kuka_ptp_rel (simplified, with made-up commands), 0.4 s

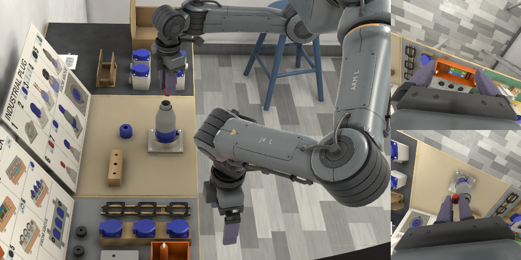R joints -18 -8 9 116 -34 -98 -1, 316 -233 178, 1 0 -100, -39 92 0, 19. L joints 54 64 -91 122 -68 -31 142, 290 290 212, 0 0 -100, 0 100 0, 94. Torso joints 679. Base. Camera 573 1152 1271, -18 -73 -66, -98 21 3

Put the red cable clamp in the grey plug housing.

R: PTP_REL {A1 1.40, A2 3.42, A3 -7.36, A4 -2.11, A5 5.35, A6 -0.30, A7 15.12}
R: GRIP(0.0)
